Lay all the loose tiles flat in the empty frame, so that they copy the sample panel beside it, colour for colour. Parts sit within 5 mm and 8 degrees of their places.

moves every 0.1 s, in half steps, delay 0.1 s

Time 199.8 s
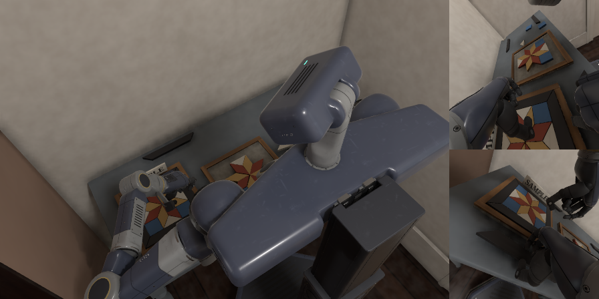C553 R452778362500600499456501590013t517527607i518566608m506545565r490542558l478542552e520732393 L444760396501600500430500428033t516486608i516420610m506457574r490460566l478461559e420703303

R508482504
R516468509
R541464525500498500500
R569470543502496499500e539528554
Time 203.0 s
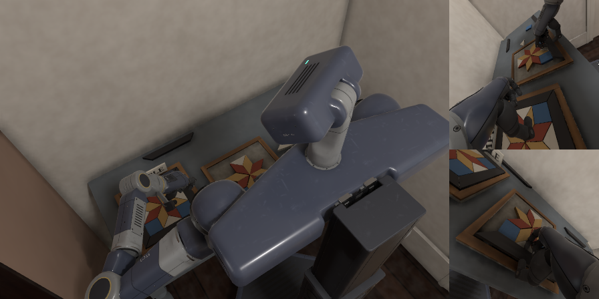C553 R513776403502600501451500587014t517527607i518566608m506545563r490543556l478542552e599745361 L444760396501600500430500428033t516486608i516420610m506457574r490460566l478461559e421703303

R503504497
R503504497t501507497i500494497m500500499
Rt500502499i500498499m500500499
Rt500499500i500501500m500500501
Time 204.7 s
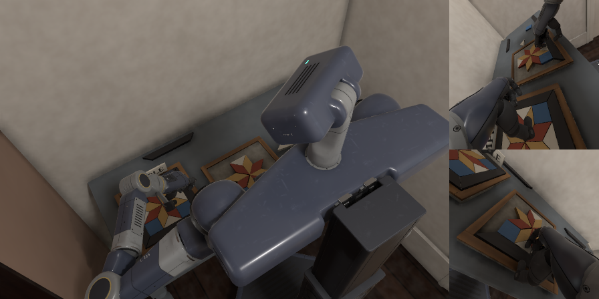C553 R513774403502600501449500586017t517524606i517570608m506543573r490540565l478540558e600745361 L444760396501600500430500428033t516486608i516420610m506457574r490460566l478461559e421703303

R528440553498466501500t499496500i499504500m500500501l500500501
R538458573498458501500r500500501
R542480585498454501500
R545492592500454500500
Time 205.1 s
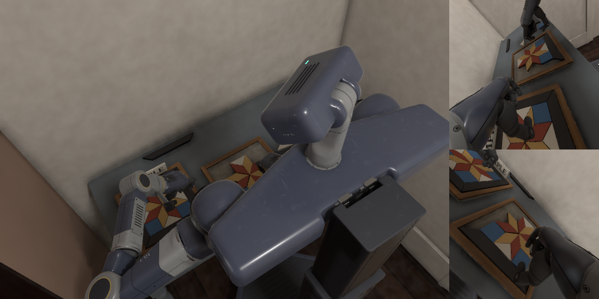C553 R519764416502600500428501570022t517521606i517573608m506543574r490540566l479539559e599745361 L444760396501600500430500428033t516486608i516420610m506457574r490460566l478461559e421703303

R548496593501452502500
R544498588499456503500
R539498577499464503500
R531498561501474502500
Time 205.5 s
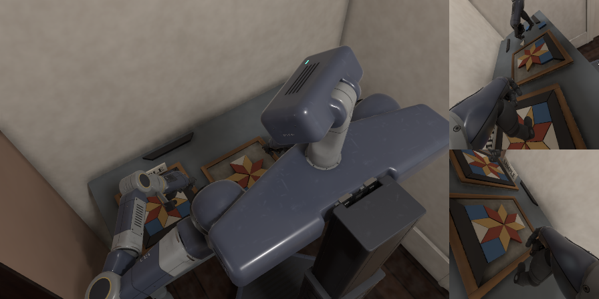C553 R528764436500600500410500543023t517520606i516574608m506543574r490540566l478539559e586751368 L444760396500600500430500428033t516486608i516420610m506457574r490460566l478461559e421704303

R524498542500484500500
R515498522500492500500
hold
hold
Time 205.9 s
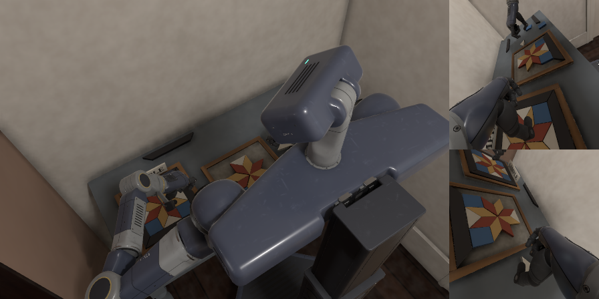C553 R532763444500600500405500533023t517520606i516574608m506543574r490540566l478539559e579754378 L444760396500600500430500428033t516486608i516420610m506457574r490460566l478461559e421703303

R502500499
hold
hold
R502502499
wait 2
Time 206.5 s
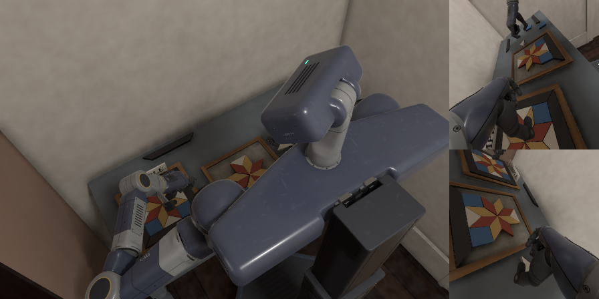C553 R532764444500600500406500533023t517520606i516574608m506543574r490540566l478539559e579754378 L444760396500600500430500428033t516486608i516420610m506457574r490460566l478461559e421703303

hold
B500496500
B502487500
B504474500
B505461499
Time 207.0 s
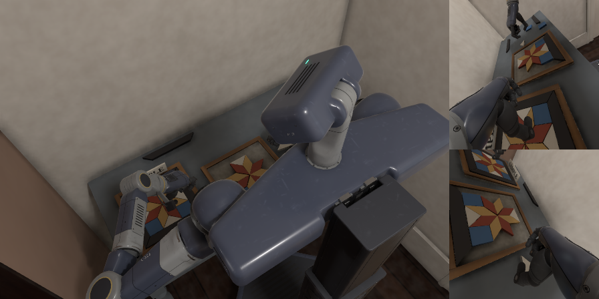C553 R533763444500600501406500533023t517520606i516574608m506543574r490540566l478539559e581754379 L445760397501600500431501428033t516486608i516420610m506457574r490460566l478461559e422703305

B506451499
B508444499
B509440500
B508439500
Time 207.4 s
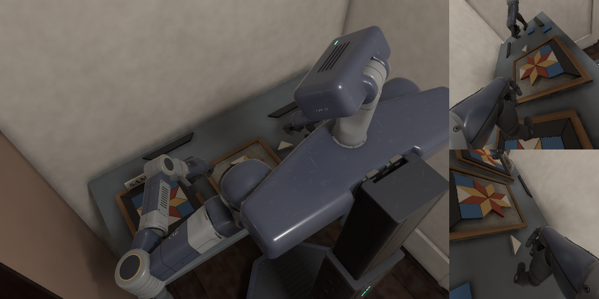C553 R551764458500600500406500533023t517520606i516574608m506543574r490540566l478539559e597754392 L462760411500600500430500428033t516486608i516420610m506457574r490460566l478461559e438703318

B508441499
B507446499
B506454500
B505464500
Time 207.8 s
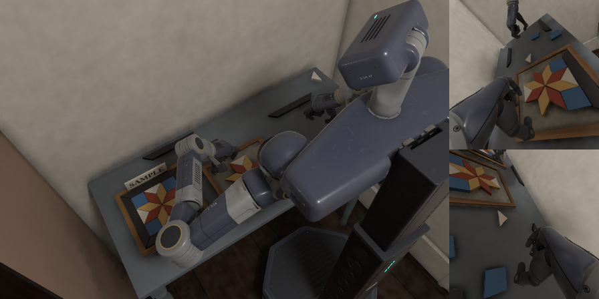C553 R571764474500600500406500533023t517520606i516574608m506543574r490540566l478539559e617754408 L483760427500600500430500428033t516486608i516420610m506457574r490460566l478461559e459703334

B504476499
B502489499
hold
hold
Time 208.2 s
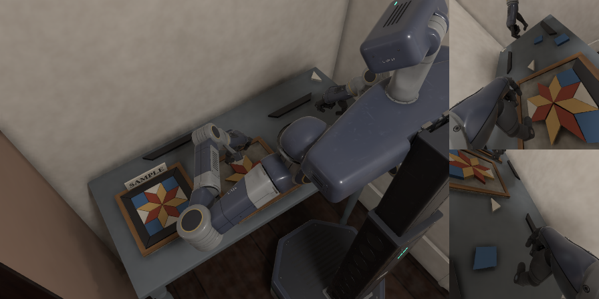C553 R581764482499600500406500533023t517520606i516574608m506543574r490540566l478539559e626754415 L492760435500600500430500429033t516486608i516420610m506457574r490460566l478461559e468703341

hold
hold
hold
R504502516 L502498516500496500500
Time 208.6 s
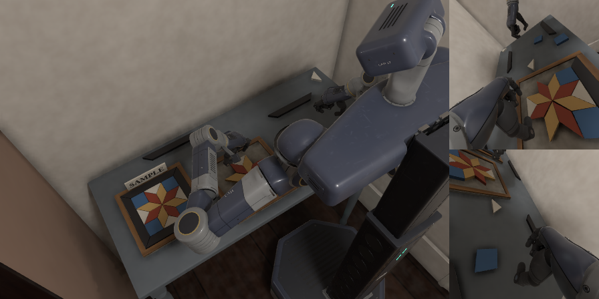C553 R579764481500600500406500533023t517520606i516574608m506543574r490540566l478539559e626754415 L491760434501600500430501429033t516486608i516420610m506457574r490460566l478461559e467703341

R500502534 L495496534500490500500
R500504562 L491496561500480500500
R500506585 L486498584500470500500e475496565
R500508603500492500500 L487500597501464502500e474490578
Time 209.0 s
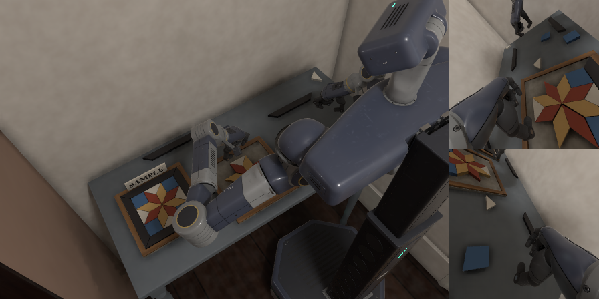C553 R579764488500600500406500533023t517520606i516574608m506543574r490540566l478539559e623755422 L490760442501600500436500423033t516486608i516420610m506457574r490460566l478461559e465704347

R501508611500484500500 L488498599501462502500
R500508609501472502500 L490498587501466502500
R500506604503460501500 L490498572501474502500
R501506600502452499500 L492496552503482501500
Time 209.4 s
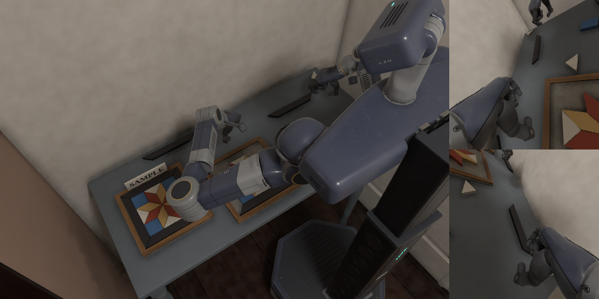C553 R579767512500600499402500521023t517520606i516574608m506543574r490540566l478539559e615752445 L487760462500600499458499409033t516486608i516420610m506457574r490460566l478461559e460703364

R500506596502450499500 L495498534503490501500
R499508590503454501500 L499498515
R499510584501458502500
R500514575500466500500
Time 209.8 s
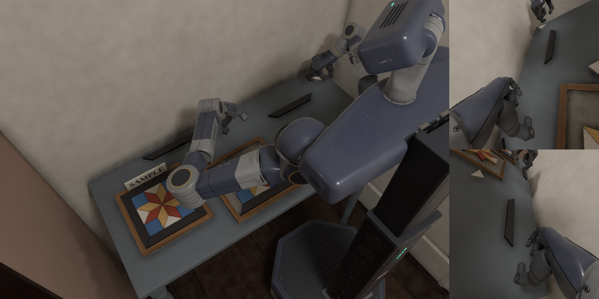C553 R578768534500600500401500485023t517520606i516574608m506543574r490540566l478539559e612740470 L485760471500600500467500406033t516486608i516420610m506457574r490460566l478461559e460703371

R500518562502472499500
R500522540502480499500
R501524521502488499500
R500518506
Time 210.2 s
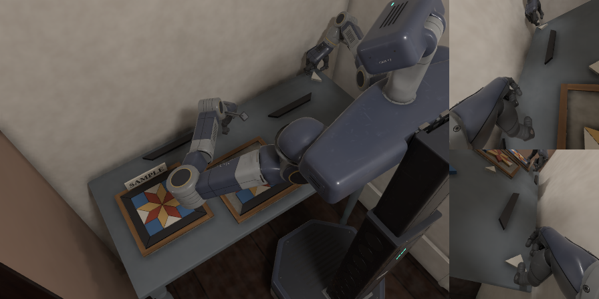C553 R578772548500600499407500464023t517520606i516574608m506543574r490540566l478539559e612723487 L485760471500600500467500406033t516486608i516420610m506457574r490460566l478461559e460703371

hold
hold
hold
hold
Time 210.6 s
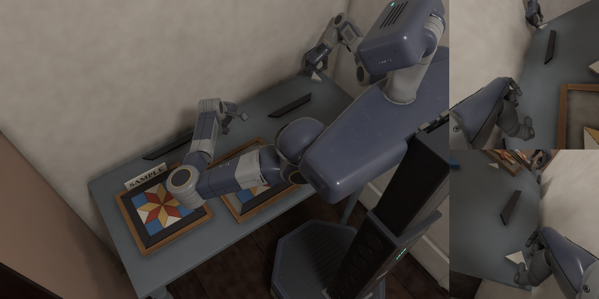C553 R578774549500600500408500462023t517520606i516574608m506543574r490540566l478539559e612721488 L485760471500600500466500406033t516486608i516420610m506457574r490460566l478461559e460703371

R501498497
hold
R500496496
R500496494
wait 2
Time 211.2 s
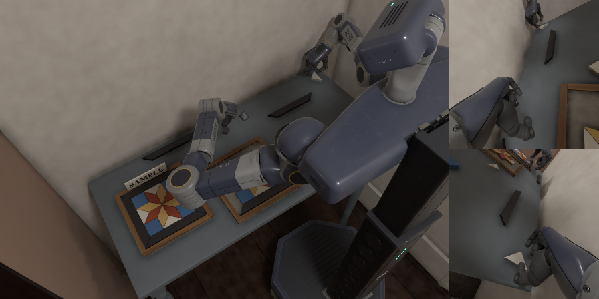C553 R578774549500600500408500462023t517520606i516574608m506543574r490540566l478539559e612722488 L485760471500600500466500406033t516486608i516420610m506457574r490460566l478461559e460703371

hold
R501510497
R501522497
R501524497
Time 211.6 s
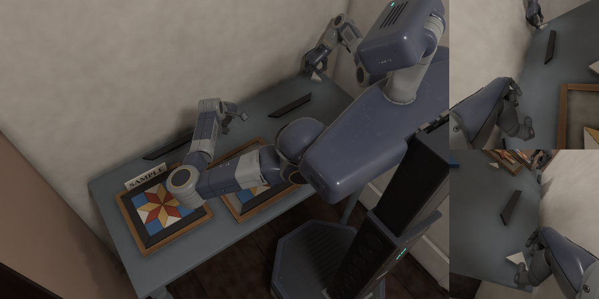C553 R578776549500600500408500462023t517520606i516574608m506543574r490540566l478539559e612722488 L485760471500600500466500406033t516486608i516420610m506457574r490460566l478461559e460703371

R502520499
R502514499501500502500
R501510497t500501500
R501504497t500503500i500497499
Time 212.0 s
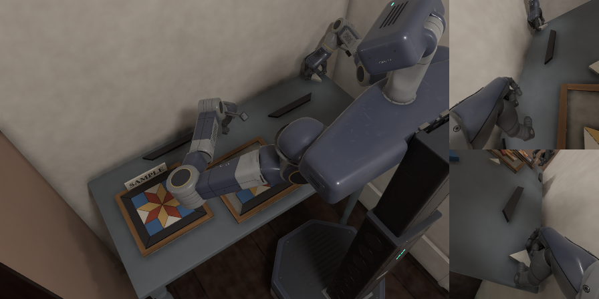C553 R578780549500600500408500462023t517520606i516574608m506543574r490540566l478539559e612721488 L485760471500600500466500406033t516486608i516420610m506457574r490460566l478461559e460703371

R501502497t500502500i500498500
Rt500502500i500497499
Rt501505499i501495499m500500497r500500497l500500498
Ri501495498l501500497
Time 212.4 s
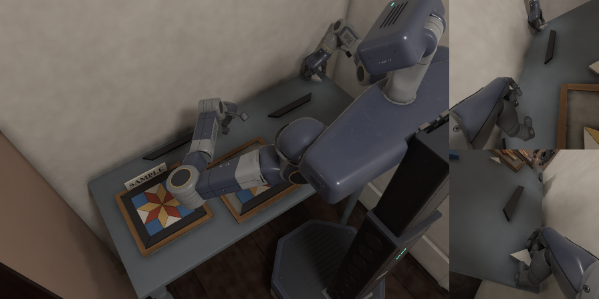C553 R578781549499600500408499462019t517523606i517571607m506543574r490540566l478539559e612721488 L485760471500600500466500406033t516486608i516420610m506457574r490460566l478461559e460703371

Rt501507498i501494498m500500497r500500497
Rt500505499m500500497r500500497l501501497
R501494497t500506498i501494498m500500497r500500497
R501490497t500507498i501493498m500500497l500500498
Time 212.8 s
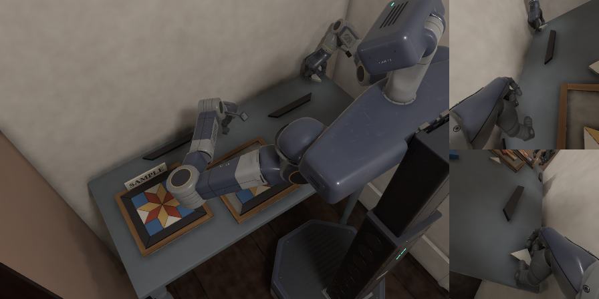C553 R578781549499600500408499462017t517525606i517569607m506543570r490540562l479540556e612721488 L485760471500600500466500406033t516486608i516420610m506457574r490460566l478461559e460703371

R500482496t500508498m500500497r500500497l500500498
R502478495i501492498m500500497l500500498
R501486497
R501494497t501508497m500500497r500501498l500501498
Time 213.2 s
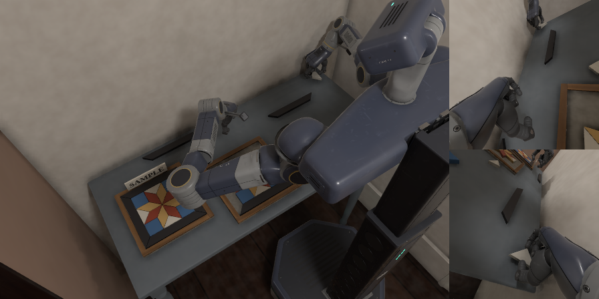C553 R578778549499600500408500462016t517525607i517569608m506544566r490540559l479540553e612722488 L485760471500600500466500406033t516486608i516420610m506457574r490460566l478461559e460703371

hold
hold
R498482490m500501499r499501499l500501499
R492466479500498500500
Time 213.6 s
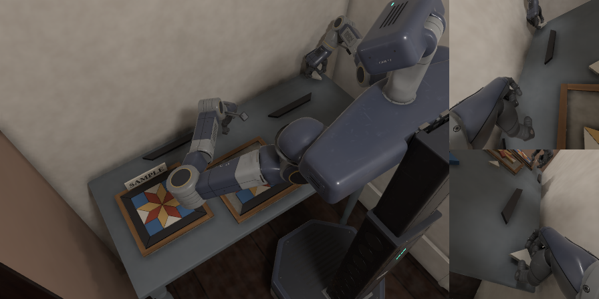C553 R578777549499600500408499462016t517525607i517569608m506544563r491541557l478541552e612722488 L485760471500600500466500406033t516486608i516420610m506457574r490460566l478461559e460703371

R476464451
R461470423500498500500r500502499
R449482402
R442492391498496501500
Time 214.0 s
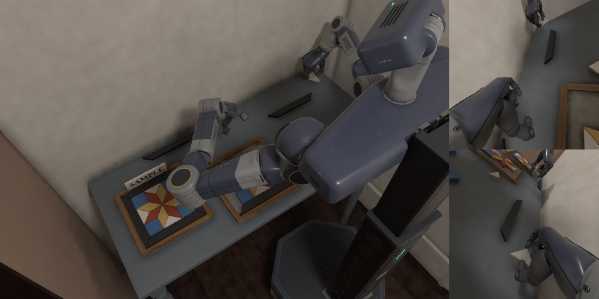C553 R571770537500600501408500461017t517525607i517569608m506544563r490543556l478542551e610731480 L485760471500600500466500406033t516486608i516420610m506457574r490460566l478461559e460703371

R444498389
R444500389497496499500
R442500389497496499500
R442500391498494501500
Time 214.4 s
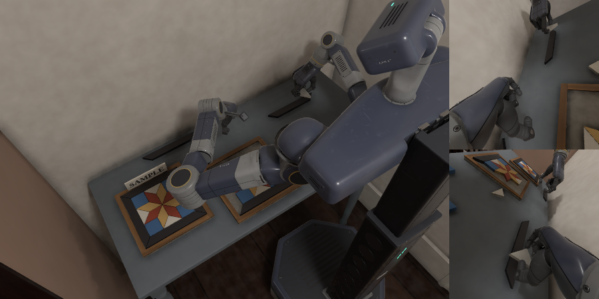C553 R558770512500600500409500458017t517525607i517569608m506544563r490543556l478542551e607744463 L485760471500600500466500406033t516486608i516420610m506457574r490460566l478461559e460703371

R444500391
R444498391498496501500
R442498391500496500500
R442500391500496500500
